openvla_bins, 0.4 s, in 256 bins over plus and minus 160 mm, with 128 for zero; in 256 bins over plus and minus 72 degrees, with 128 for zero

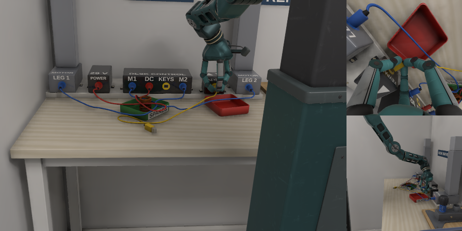R 144 -90 1175, 3 96 28, -82 19 -54, 9, tips 0 -16 152, 6 4 148, -14 8 153. Base. Camera 1189, 4 -92 -38

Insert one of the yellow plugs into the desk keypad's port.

127 125 131 124 128 127 0 128 128 128 128 128 128 128 128 128 128 128 128
